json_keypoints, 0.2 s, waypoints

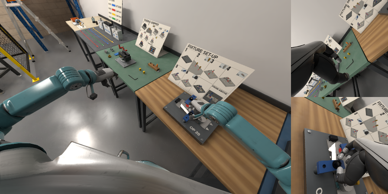R 449 -164 71, 0 0 -100, 98 17 0, 9, tips 8 29 107, 20 62 109, 6 45 63. L 468 310 192, 41 7 -91, -83 45 -34, 24, tips 15 -20 124, 15 -74 125, 6 -44 74. Base. Camera 112 20 575, 60 16 -78, 26 -97 0
{"right": {"points": [448.7, -164.4, 191.3, 434.6, -166.9, 71.3, 463.2, -161.9, 71.3], "thumb": [7.7, 29.3, 107.5], "index": [19.5, 61.9, 108.7], "middle": [6.4, 44.7, 63.2]}, "left": {"points": [418.1, 302.0, 300.6, 449.4, 319.9, 184.1, 485.6, 300.4, 199.1], "thumb": [14.9, -19.8, 123.9], "index": [15.0, -73.5, 125.0], "middle": [6.2, -43.6, 73.9]}, "base": [0.0, 0.0, 0.000]}

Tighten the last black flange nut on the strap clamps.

{"right": {"points": [448.6, -164.5, 193.1, 428.8, -168.0, 73.1, 469.2, -160.9, 73.2], "thumb": [12.8, 21.5, 106.6], "index": [17.6, 71.2, 107.7], "middle": [6.4, 44.2, 68.9]}, "left": {"points": [418.4, 302.0, 300.6, 449.9, 319.8, 184.1, 485.8, 300.5, 198.9], "thumb": [14.7, -19.6, 123.9], "index": [14.9, -73.4, 125.0], "middle": [6.2, -43.6, 73.4]}, "base": [-0.1, 0.0, -0.001]}
